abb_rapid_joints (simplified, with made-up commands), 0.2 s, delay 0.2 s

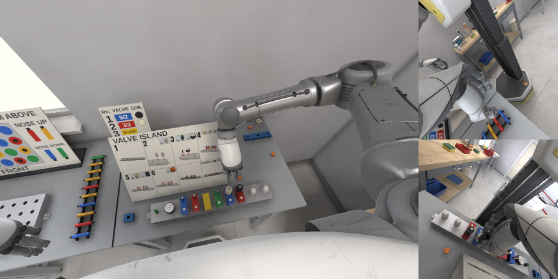R joints 65 50 -82 125 107 -81 -95, 381 -146 172, 0 -1 -100, -100 3 0, 17, tips 16 34 134, 25 67 136, 6 67 135, -11 47 60. L joints 58 111 -98 129 130 -52 -112, 256 464 202, 0 0 -100, 36 93 0, 45, tips 14 -20 134, 26 -81 136, 6 -81 135, -11 -44 71. Torso joints 914. Base. Head -11 54. Camera 126 -12 753, 57 -11 -81, -19 -98 0
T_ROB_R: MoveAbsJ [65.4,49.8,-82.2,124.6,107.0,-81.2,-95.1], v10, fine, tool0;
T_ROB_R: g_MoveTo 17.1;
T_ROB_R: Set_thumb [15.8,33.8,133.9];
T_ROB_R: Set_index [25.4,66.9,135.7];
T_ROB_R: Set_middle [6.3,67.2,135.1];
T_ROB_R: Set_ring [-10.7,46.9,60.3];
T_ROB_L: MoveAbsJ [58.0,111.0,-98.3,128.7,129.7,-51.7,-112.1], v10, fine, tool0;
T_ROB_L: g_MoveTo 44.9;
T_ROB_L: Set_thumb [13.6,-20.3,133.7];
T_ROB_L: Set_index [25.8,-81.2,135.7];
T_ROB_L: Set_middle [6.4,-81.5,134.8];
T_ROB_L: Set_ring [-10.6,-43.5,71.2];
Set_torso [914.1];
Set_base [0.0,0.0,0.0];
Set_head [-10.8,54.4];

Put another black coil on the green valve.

T_ROB_R: MoveAbsJ [63.8,42.2,-84.3,126.0,102.3,-77.6,-87.1], v200, fine, tool0;
T_ROB_R: g_MoveTo 2.1;
T_ROB_R: Set_thumb [16.3,53.8,126.9];
T_ROB_R: Set_index [23.6,56.4,132.3];
T_ROB_R: Set_middle [6.1,57.2,131.0];
T_ROB_R: Set_ring [-10.7,46.9,60.4];
T_ROB_L: MoveAbsJ [58.0,111.0,-98.3,128.9,129.6,-51.6,-111.9], v10, fine, tool0;
T_ROB_L: Set_thumb [13.2,-19.7,133.9];
T_ROB_L: Set_index [26.0,-81.6,135.6];
T_ROB_L: Set_middle [6.4,-82.2,134.7];
T_ROB_L: Set_ring [-10.5,-43.5,71.3];
Set_head [-10.7,54.3];
